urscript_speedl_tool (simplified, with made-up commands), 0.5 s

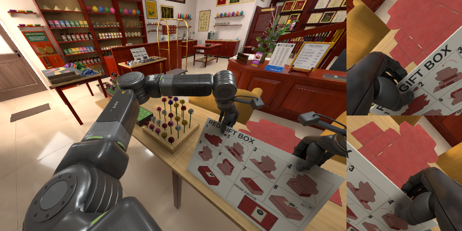R 396 357 204, -14 98 -15, 53 21 82, 17, tips 15 30 124, 21 63 125, 4 60 126, -12 62 122, -28 64 109. L 219 357 369, -14 98 -15, -78 -20 -59, 20, tips 15 -28 124, 21 -62 125, 4 -64 125, -12 -63 122, -28 -65 109. Base. Head 42 35. Camera 1405, -1 60 80, 100 3 0

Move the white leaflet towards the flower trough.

right: speedl(in_tool([0.000, 0.000, 0.000, 0.00, 0.00, 0.00]), a=5)
right: rq_move(252)
right: set_thumb([-0.001, 0.008, 0.000])
right: set_index([0.000, -0.015, 0.000])
right: set_middle([0.000, -0.014, -0.001])
right: set_ring([0.000, -0.017, 0.000])
right: set_little([0.001, -0.016, 0.000])
left: speedl(in_tool([0.000, 0.000, 0.000, 0.00, 0.00, 0.00]), a=5)
left: rq_move(242)
left: set_thumb([0.000, -0.013, 0.000])
left: set_index([0.000, 0.017, 0.000])
left: set_middle([0.000, 0.013, 0.000])
left: set_ring([0.000, 0.016, 0.000])
left: set_little([0.001, 0.018, 0.000])
set_base([0.000, 0.000, 0.000])
set_head([0.00, 0.00])
